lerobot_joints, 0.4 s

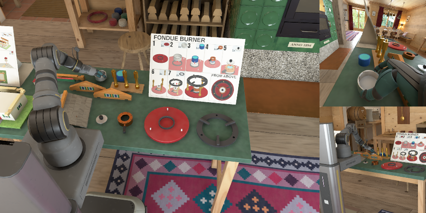R joints -21 68 2 63 126 -72 -1, 594 64 33, 53 -25 -81, -43 -90 0, 35, tips 13 8 104, 13 74 105, 5 37 55. Torso joints 569. Base. Camera -402 -422 936, 66 12 -74, 14 -99 -3
{"j1.pos": -21.4, "j2.pos": 68.0, "j3.pos": 2.5, "j4.pos": 63.1, "j5.pos": 125.7, "j6.pos": -71.6, "j7.pos": -0.6, "grip.pos": 44, "thumb_x.pos": 12.8, "thumb_y.pos": 7.6, "thumb_z.pos": 104.4, "index_x.pos": 12.7, "index_y.pos": 73.7, "index_z.pos": 105.5, "middle_x.pos": 5.3, "middle_y.pos": 37.0, "middle_z.pos": 55.2, "t1.pos": 569.4, "forward.pos": 0.0, "left.pos": 0.0, "turn_left.pos": 0.0}

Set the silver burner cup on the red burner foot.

{"j1.pos": -18.6, "j2.pos": 51.6, "j3.pos": 3.9, "j4.pos": 72.7, "j5.pos": 128.2, "j6.pos": -78.2, "j7.pos": -4.2, "grip.pos": 25, "thumb_x.pos": 13.8, "thumb_y.pos": 23.7, "thumb_z.pos": 103.2, "index_x.pos": 13.7, "index_y.pos": 58.7, "index_z.pos": 104.6, "middle_x.pos": 5.4, "middle_y.pos": 37.0, "middle_z.pos": 53.2, "t1.pos": 569.5, "forward.pos": 0.0, "left.pos": 0.0, "turn_left.pos": 0.0}
